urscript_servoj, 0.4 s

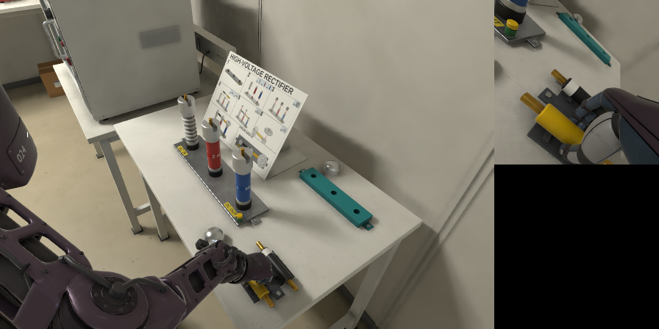R joints 64 52 -108 91 26 -29 69, 502 -222 9, -1 0 -100, 97 24 -1, 20, tips 13 21 104, 20 53 105, 6 54 105, -8 34 53, -18 33 47. Torso joints 710. Base. Camera 364 -581 701, 25 71 -66, 94 -33 -1
servoj([1.1234, 0.9121, -1.8862, 1.5885, 0.4470, -0.5016, 1.2043])
rq_move(190)
set_thumb([0.013, 0.021, 0.104])
set_index([0.020, 0.053, 0.105])
set_middle([0.006, 0.054, 0.105])
set_ring([-0.008, 0.034, 0.053])
set_little([-0.018, 0.033, 0.047])
set_torso([0.710])
set_base([0.000, 0.000, 0.0000])

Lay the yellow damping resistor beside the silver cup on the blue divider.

servoj([1.2318, 0.9272, -1.9293, 1.7004, 0.5065, -0.5870, 1.2047])
rq_move(238)
set_thumb([0.014, 0.036, 0.100])
set_index([0.019, 0.046, 0.103])
set_middle([0.005, 0.046, 0.102])
set_ring([-0.009, 0.034, 0.050])
set_little([-0.018, 0.033, 0.045])
